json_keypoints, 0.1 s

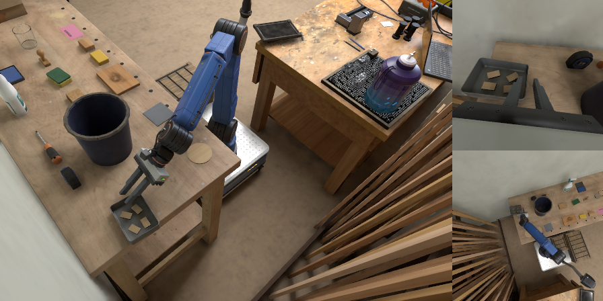R 467 -722 43, -9 -75 -65, -99 11 0, 30. Camera 1015 -860 1028, -39 44 -81, 68 73 7
{"arm": {"points": [477.6, -631.4, 121.0, 492.1, -724.4, 42.5, 442.4, -718.8, 42.6]}}

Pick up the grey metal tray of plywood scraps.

{"arm": {"points": [477.2, -640.2, 109.5, 491.7, -733.3, 31.2, 442.0, -727.7, 31.3]}}
